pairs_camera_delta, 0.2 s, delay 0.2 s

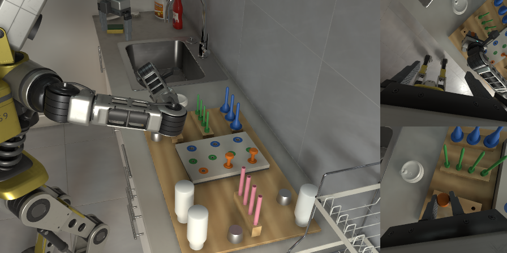R -71 -82 1557, 35 49 80, 70 44 -57, 29. L -252 -323 1383, -2 81 58, 77 39 -51, 110. Base. Camera 949, 2 -81 -58

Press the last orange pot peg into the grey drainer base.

R: position x=+38 y=+49 z=-76 rotation rx=-0.2 ry=+1.9 rz=+1.4 grip=-29 | L: position x=+0 y=+0 z=+0 | base forward=+0 left=+0 turn_left=+0.0
